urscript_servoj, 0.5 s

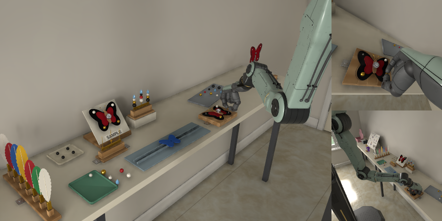R joints 43 7 89 15 -62 -25, 519 -318 38, 0 0 -100, 94 -35 0, 0, tips 22 43 128, 24 68 130, 8 52 81, -13 50 73. Torso joints 753. Base. Camera -185 848 694, 62 -65 -45, -71 -70 3
servoj([0.7482, 0.1270, 1.5495, 0.2667, -1.0822, -0.4421])
rq_move(255)
set_thumb([0.022, 0.043, 0.128])
set_index([0.024, 0.068, 0.130])
set_middle([0.008, 0.052, 0.081])
set_ring([-0.013, 0.050, 0.073])
set_torso([0.753])
set_base([0.000, 0.000, 0.0000])

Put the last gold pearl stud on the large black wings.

servoj([0.7471, 0.1215, 1.5394, 0.2552, -1.0693, -0.4353])
set_thumb([0.022, 0.045, 0.128])
set_index([0.024, 0.066, 0.129])
set_base([0.000, 0.000, 0.0002])
